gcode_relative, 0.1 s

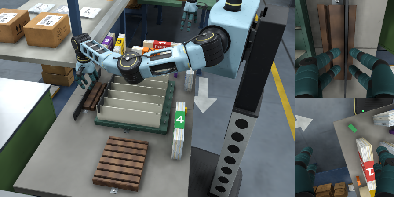R 312 -344 182, 0 0 -100, 0 100 0, 112, tips 19 -66 131, 19 66 131, -19 66 131, -19 -66 131. L 602 246 48, -1 -1 -100, 97 26 -1, 15, tips 19 16 131, 19 -15 131, -19 -16 131, -19 16 131. Base. Camera -83 1088 811, 32 -71 -62, -91 -42 2

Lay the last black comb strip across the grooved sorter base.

T2 G91 G1 X0.4 Y-0.3 Z-3.6 A0.1 B-0.1 C0.0 S15.4
